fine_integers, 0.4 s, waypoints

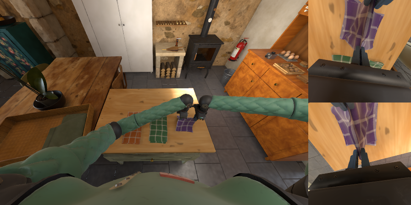R 569 -327 888, 1 4 -100, 100 -9 1, 10. L 579 -218 887, 0 -4 -100, -100 9 -1, 3. Base. Head 0 50. Camera 140 -7 1608, 64 0 -77, 0 -100 0
56872,-32713,88839,-22968,-21073,-532,1018,57889,-21809,88747,21042,-22996,490,309,0,0,0,-15,8715

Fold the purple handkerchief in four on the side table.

58163,-32707,92857,-22396,-21570,-479,545,58690,-21743,92743,21600,-22466,493,506,-2,-1,-1,-20,8717
